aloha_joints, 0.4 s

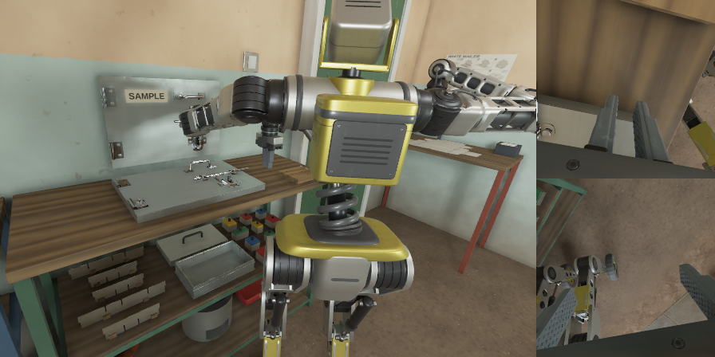R joints 120 89 -96 127 -75 109 -140, 292 -362 255, 0 0 -100, 0 -100 0, 110. L joints 63 42 -70 110 72 -98 12, 408 164 80, 0 0 -100, -78 -63 0, 18. Torso joints 382. Base. Camera -603 198 415, 93 -4 -36, -2 -100 6
[1.100, 0.737, -1.216, 1.914, 1.258, -1.711, 0.201, 0.16, 2.091, 1.559, -1.673, 2.208, -1.309, 1.900, -2.450, 1.00, 0.382, 0.000, 0.000, 0.000]

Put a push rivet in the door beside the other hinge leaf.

[1.197, 0.330, -1.253, 1.472, 1.197, -1.713, 0.163, 0.16, 2.090, 1.560, -1.673, 2.208, -1.309, 1.900, -2.451, 1.00, 0.382, 0.000, 0.000, 0.000]
